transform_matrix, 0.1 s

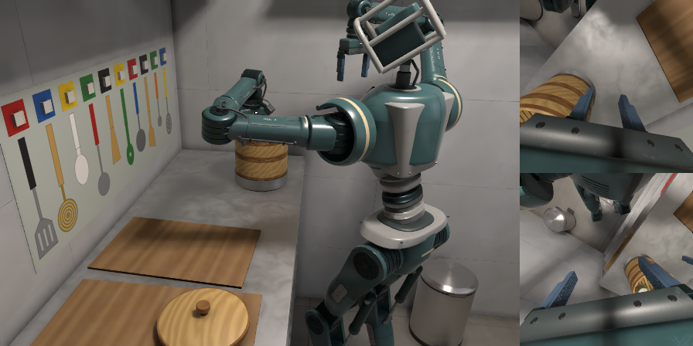R 277 -79 450, 0 0 -100, 0 100 0, 110. L 411 248 247, 6 -1 -100, 15 99 0, 46. Base. Camera -636 999 711, 73 -55 -41, -60 -80 1
right matrix: -1.000 0.002 -0.002 0.277 0.002 1.000 0.002 -0.079 0.002 0.002 -1.000 0.450; gripper: 0.110
left matrix: -0.987 0.150 0.064 0.411 0.149 0.989 -0.011 0.248 -0.065 -0.001 -0.998 0.247; gripper: 0.046
base: 0.000 0.000 0.000

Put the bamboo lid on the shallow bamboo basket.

right matrix: -1.000 0.001 -0.002 0.277 0.001 1.000 0.001 -0.079 0.002 0.001 -1.000 0.451
left matrix: -0.989 0.150 0.016 0.379 0.150 0.989 0.001 0.296 -0.016 0.003 -1.000 0.212
